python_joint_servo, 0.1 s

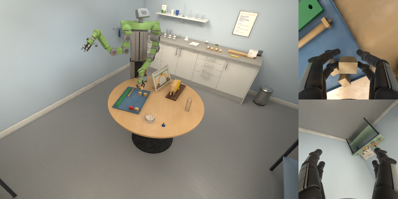R joints 70 8 70 74 128 137 67, 267 -713 564, 24 -66 -71, 94 -3 34, 126, tips 18 -74 147, 18 74 147, -18 74 147, -18 -74 147. L joints -35 -13 63 30 29 -96 3, 418 -39 72, 0 -1 -100, -49 87 -1, 39, tips 18 28 146, 18 -27 146, -18 -29 147, -18 29 147. Torso joints 820. Base. Camera 2306 -318 1332, -77 17 -61, 17 98 6
right.servo_j([1.227, 0.137, 1.229, 1.292, 2.243, 2.391, 1.177])
right.gripper.move(0.126)
right.move_thumb(0.018, -0.074, 0.147)
right.move_index(0.018, 0.074, 0.147)
right.move_middle(-0.018, 0.074, 0.147)
right.move_ring(-0.018, -0.074, 0.147)
left.servo_j([-0.602, -0.219, 1.097, 0.519, 0.514, -1.668, 0.048])
left.gripper.move(0.039)
left.move_thumb(0.018, 0.028, 0.146)
left.move_index(0.018, -0.027, 0.146)
left.move_middle(-0.018, -0.029, 0.147)
left.move_ring(-0.018, 0.029, 0.147)
torso.move(0.820)
base.move(0.000, 0.000, 0.000)

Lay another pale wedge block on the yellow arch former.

left.servo_j([-0.570, -0.288, 1.256, 0.534, 0.602, -1.827, 0.118])
left.move_index(0.018, -0.028, 0.146)
left.move_middle(-0.018, -0.027, 0.147)
left.move_ring(-0.018, 0.026, 0.147)
